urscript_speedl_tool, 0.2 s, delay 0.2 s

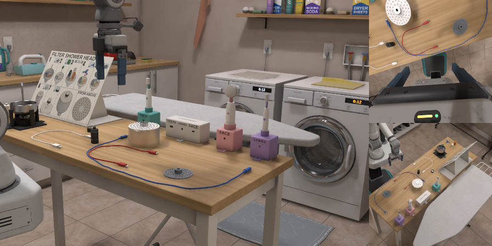R -206 175 1187, 0 100 0, 62 0 -78, 110. Base. Camera 434, 0 25 97, 100 -2 0

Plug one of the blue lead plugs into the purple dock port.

speedl(in_tool([0.107, -0.136, 0.101, 0.02, 0.19, -0.11]), a=5)
rq_move(101)
set_base([0.000, 0.000, 0.00])
